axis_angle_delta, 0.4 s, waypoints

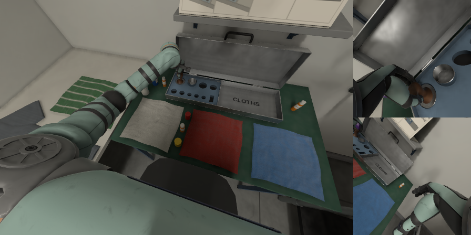R 297 -459 323, 0 0 -100, 100 0 0, 81, tips 13 -10 103, 18 89 104, 3 90 105. L 633 171 72, 0 0 -100, -100 0 0, 29, tips 12 -18 104, 18 -58 105, 3 -60 105. Base. Head 17 54. Camera 127 20 542, 44 17 -88, 29 -96 -4

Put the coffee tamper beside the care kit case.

right position: 0.1 0.0 0.0; rotation: -0.87 -0.47 0.10 0.1
left position: 0.0 0.1 -0.2; rotation: 0.21 0.97 -0.14 0.1; gripper: 3.4; thumb: 0.0 0.2 0.0; index: 0.0 -0.3 0.0; middle: 0.0 -0.4 0.0
base: 0.0 0.0 0.0
head: -0.1 0.0
